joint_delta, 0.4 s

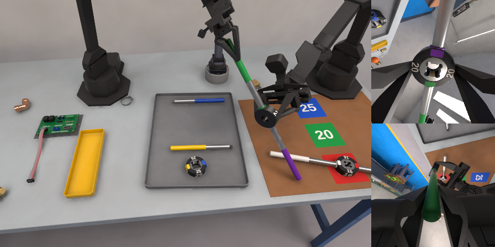R joints 63 10 68 -11 62 -16, 333 -6 321, 44 50 -75, -90 26 -36, 16. L joints 55 13 126 20 -51 -46, 405 78 186, 77 -63 2, 52 65 55, 59. Camera 839 -132 647, -67 -1 -75, 2 100 -2

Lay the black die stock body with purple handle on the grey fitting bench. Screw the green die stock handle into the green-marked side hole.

R499500500492502988490 L500500500499500500490
